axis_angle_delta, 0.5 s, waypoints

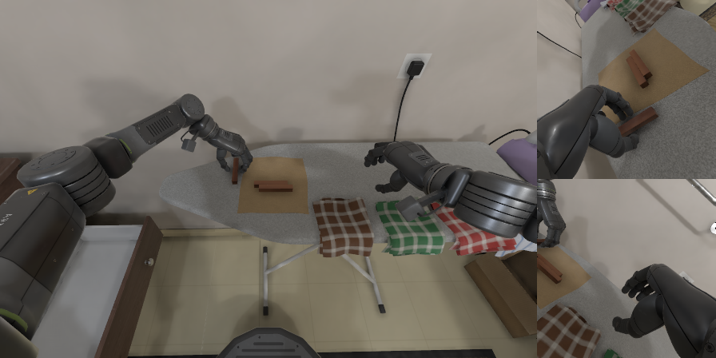R 421 -236 1051, 41 11 -90, 87 24 43, 42, tips 15 18 125, 21 75 126, 4 75 126, -13 76 122, -27 77 109. L 584 103 899, -1 0 -100, -3 100 0, 31, tips 15 -24 124, 24 -70 125, 6 -70 125, -10 -40 66, -22 -39 60. Base. Head 0 49. Camera 75 -1 1440, 65 0 -76, 0 -100 0

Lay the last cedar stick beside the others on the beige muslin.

right position: 0.0 0.0 0.0; gripper: 4.2; thumb: 0.0 0.0 0.0; little: 0.0 0.0 0.0
left position: 0.0 -0.1 -0.1; rotation: -0.07 -0.99 0.11 0.6; gripper: 2.1; thumb: 0.0 -0.4 0.0; index: 0.0 0.5 0.0; middle: 0.0 0.5 0.0; ring: 0.0 0.0 -0.1; little: 0.0 0.0 0.0
base: 0.0 0.0 0.0
head: 0.0 -0.1
